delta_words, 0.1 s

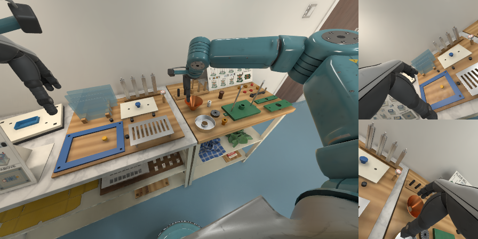R 37 313 483, 0 100 0, -6 0 100, 90, tips 15 -5 124, 21 99 126, 4 99 125. L -299 163 237, 0 100 0, 56 0 -83, 96, tips 15 12 123, 21 -106 124, 4 -106 125. Base. Head -22 46. Camera 506, 0 72 70, 100 0 0

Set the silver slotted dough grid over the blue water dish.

R right 0 close 1t500500500i500500500m500500500 L right 8 down 9 away 5 tipnear 1 ccw 2 tipright 3 B500500500
